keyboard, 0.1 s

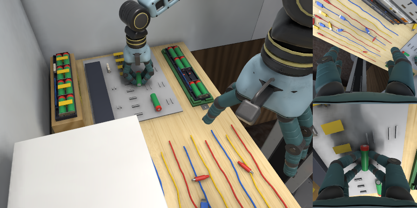R -58 537 632, 0 100 0, 100 0 9, 13, tips 19 -15 130, 19 14 130, -19 15 131, -19 -14 131. L 145 293 218, 0 100 0, -73 0 68, 112, tips 19 66 131, 19 -66 131, -19 -66 131, -19 66 131. Base. Camera 561, 0 73 69, 100 0 0

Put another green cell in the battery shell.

R> r6 s1 x13
